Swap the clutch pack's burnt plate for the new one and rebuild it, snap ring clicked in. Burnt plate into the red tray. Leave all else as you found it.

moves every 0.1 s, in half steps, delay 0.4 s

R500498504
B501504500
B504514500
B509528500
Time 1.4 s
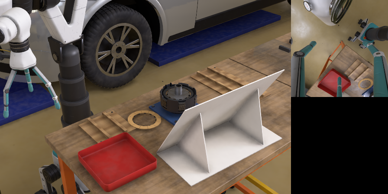C532 R396681537500600500570500571175t500404700i583548700m417548700e309616552

B513542500
R514492511 B516553499
B517560499
B518562500
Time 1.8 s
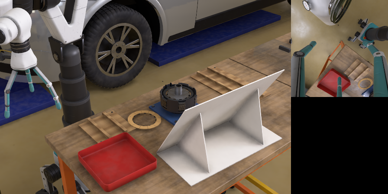C532 R398682538501600501570499571175t500404700i583548700m417548700e311616553

B518559500
B516552500
B513543500
B510531500
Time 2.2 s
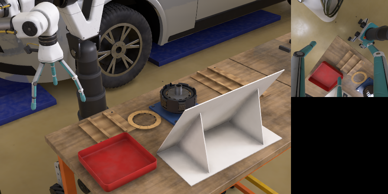C532 R419681550500600500570500571175t500404700i583548700m417548700e331616562

B506518500
hold
hold
hold
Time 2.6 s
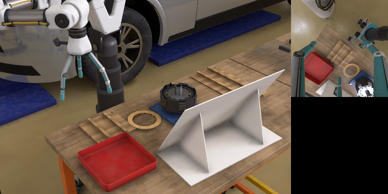C532 R439681561500600500570500571175t500404700i583548700m417548700e350616574

hold
hold
hold
hold
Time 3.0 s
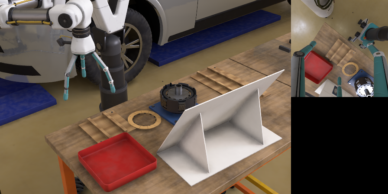C532 R440681561500600500570500571175t500404700i583548700m417548700e353615577

hold
hold
hold
R515496508500496500500t500503500i498499500m502499500
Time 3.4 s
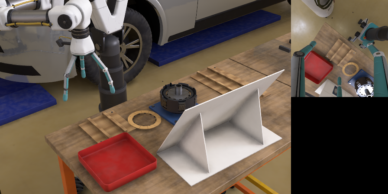C532 R441682561500600500570500571175t500404700i583548700m417548700e354616577

R534494515500490500500t500508500i493496500m507496500
R566492526500480500500t500512500i490494500m510494500
R592490533500472500500t500511500i490495500m510495500
R616490541500464500500t500511500i491495500m509495500
R629490546500460500500t500511500i491495500m509495500
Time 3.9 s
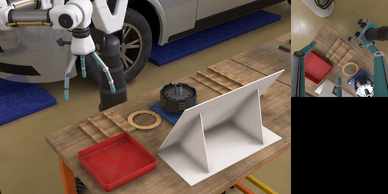C532 R441681562500600500570500571175t500405700i583548700m417548700e354616576

R637490549498458501500t500503501i496498501m504498501
R638492551497458499500t500516501i479488502m521488502e654534447
R636494551499458498500t500503499i498498499m502498499e650522460
R636496551499458498500i501500498m499500498e646500471
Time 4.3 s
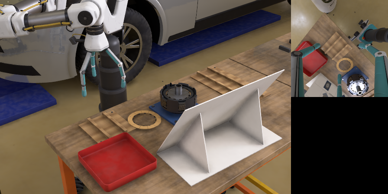C532 R455680566500600500559500581148t500420700i570540700m430540700e368622566

R634500551500458500500e639484479
R633504549500458500500e630474488
R630510548499460498500
R627514547499460498500
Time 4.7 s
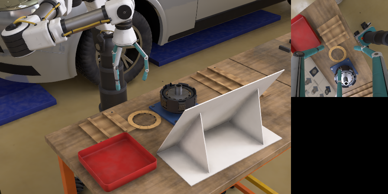C532 R479679574500600500537500593114t500434700i554531701m446531701e396629555

R618522545499462498500
R605524538499466498500
R581524529499474498500
R555520522499482498500
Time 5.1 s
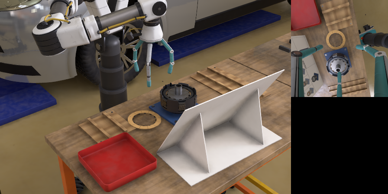C532 R502680581499600500512500599129t500429699i562535699m438535699e422626552

R534516515499488498500
R520510510499492498500
R512506507
hold
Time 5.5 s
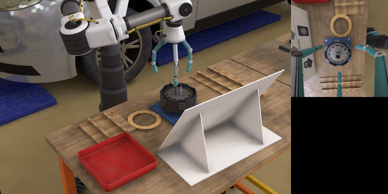C532 R521684587499600500492500600129t500429699i562535699m438535699e441628555

hold
hold
hold
R499496503
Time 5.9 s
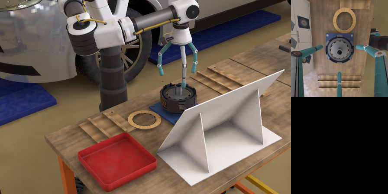C532 R526687589499600500486500599129t500429699i562535699m438535699e446629556

R500496504
R499494507
hold
R500494504
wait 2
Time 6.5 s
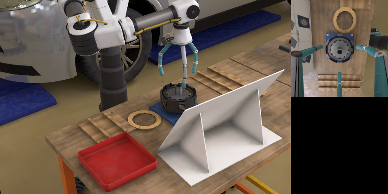C532 R526687589500600500486500599129t500429699i562535699m438535699e446629556

hold
R499506503t500505500i496498500m504498500
R496514502t500510500i491495500m508495500
R496522500t500513500i489494500m511494500
R495522498t500513500i489494500m511494500
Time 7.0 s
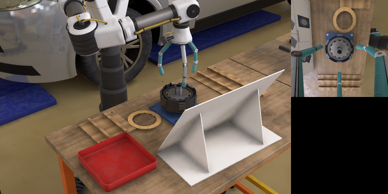C532 R526686589500600500486500599129t500429699i562535699m438535699e446629556

R496524500500502500500t500513500i489494500m511494500
R496522500t500513500i489494500m511494500
R496522500t500512500i489494500m511494500
R497520499t500512500i490494500m510494500
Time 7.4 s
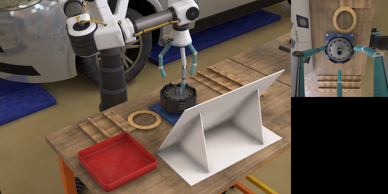C532 R526689589500600500486500599106t500441699i552530699m448530699e445630556

R498520501t500512500i490494500m510494500
R499518503t500512500i490494500m510494500
R499518503t500510500i490494500m510494500
R499516503t500504500i496498500m504498500
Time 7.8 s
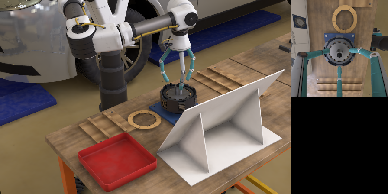C532 R525693588500600500486500599074t500458699i538522699m462522699e444632556

R499514503t500502500i496498500m504498500
R501514502t500504499i495497499m505497499
R502516504t500515496i482489494m518489494
R499518503t500501500i498499500m502499500
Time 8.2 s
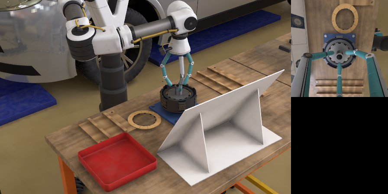C532 R525697588499600500486500599045t500473699i525515699m474515699e443634556

R500520504t500494502i505503502m495503502
R499522503t500492503i507505503m493504503
R499516503t500497501i504502501m497502501
R499510503i501500500
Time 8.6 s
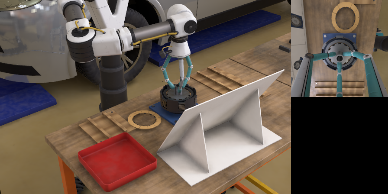C532 R525700588500600500486500599025t500481697i517509697m483509697e443635556

R499506503
hold
Rt500501500i499500500m501500500
hold
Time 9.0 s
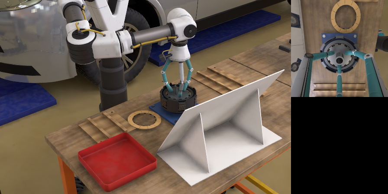C532 R525703588500600500486500599041t500473700i523513700m477513699e443637556

hold
R502498504t500506500i495497500m505498500
R500494504t500511500i491495500m509495500
R500492504t500512500i490494500m510494500
R500490504t500505500i491495500m509494500
R500490504t500507497i493496497m508495497
R500490504t500515494i484490493m518490492
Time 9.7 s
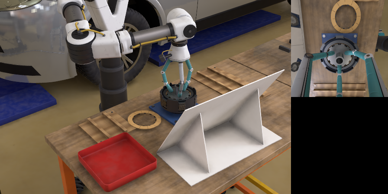C532 R525703588500600500486500599038t500475700i522513699m478513699e442637556

R499480503t500522491i476486488m526485487
R499466503m525485488
R500446504i475487489
R503436505t500518493
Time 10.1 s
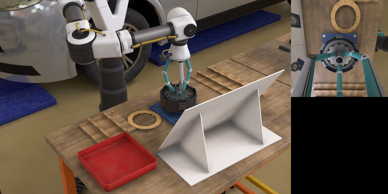C532 R525703588500600500486500599025t500481700i516509701m483510701e443637557

R511434514m526485488
R527436523
R551452546
R578466564
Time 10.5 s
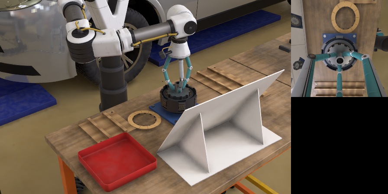C532 R525699588500600500487500599023t500484699i516509699m483510700e443635556

R594482579
R600492582t500517494i475488489m526484488
R594508579
R583524571
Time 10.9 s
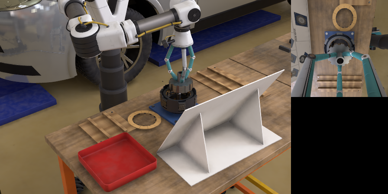C532 R529689591500600500486500599023t500484698i516508699m484510700e449631557

R563552556
R543572539
R522584523
R509582509
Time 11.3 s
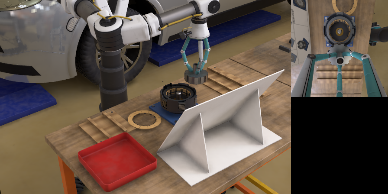C532 R545688604499600500486500599023t500484698i515509699m483510700e468630566

R502566504i474489489
R499550503
R499534503
R499524503
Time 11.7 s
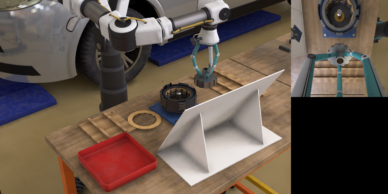C532 R555700611499600500486500599023t500484698i515509699m483510700e476635572

R499516503
R499510503t500516495i475488489m527486488
hold
Rm528486487
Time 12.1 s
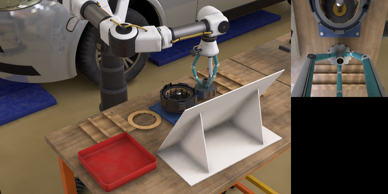C532 R555711612499600500486500599023t500484698i515510699m483510700e475640573

hold
hold
hold
hold
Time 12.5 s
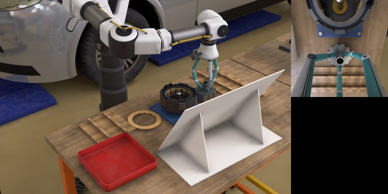C532 R555714611500600500487500599023t500484698i515509699m483510700e475642573

R500494504
R500496504
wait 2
Ri473489488
hold
